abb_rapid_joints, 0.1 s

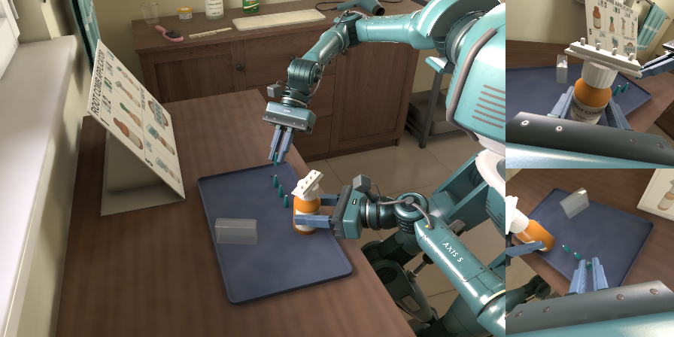R joints 60 63 -72 119 -108 46 4, 466 -150 75, 41 54 -74, 79 -62 -1, 11. L joints 31 38 -74 124 -28 -51 -108, 438 14 51, 84 -48 -25, -50 -87 0, 52. Torso joints 319. Base. Camera 608 638 637, -9 -80 -59, -99 14 -4
T_ROB_R: MoveAbsJ [59.7,62.5,-71.5,119.3,-107.9,46.4,3.7], vmax, fine, tool0;
T_ROB_R: g_MoveTo 10.8;
T_ROB_L: MoveAbsJ [31.1,38.0,-74.5,124.1,-27.5,-50.8,-108.0], vmax, fine, tool0;
T_ROB_L: g_MoveTo 52.1;
Set_torso [318.6];
Set_base [0.0,0.0,0.0];

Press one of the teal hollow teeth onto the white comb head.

T_ROB_R: MoveAbsJ [64.2,58.8,-70.9,124.0,-110.5,52.5,14.1], vmax, fine, tool0;
T_ROB_R: g_MoveTo 0.0;
T_ROB_L: MoveAbsJ [30.9,37.9,-74.7,123.6,-27.7,-50.7,-107.9], vmax, fine, tool0;
T_ROB_L: g_MoveTo 47.1;
